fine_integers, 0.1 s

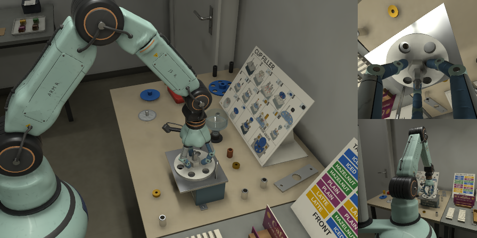R 438 -152 930, 0 0 -100, 99 13 0, 42, tips 0 -29 147, 25 14 147, -25 14 147. Base. Camera -90 -744 1727, 49 61 -62, 78 -63 -2
43841,-15229,92967,-20716,-23592,7,4165,0,-2881,14668,2501,1428,14656,-2496,1449,14657,0,0,0

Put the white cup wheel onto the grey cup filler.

43744,-15257,95967,-20714,-23587,11,4211,0,-2941,14649,2480,1432,14621,-2479,1455,14624,-22,-1,0
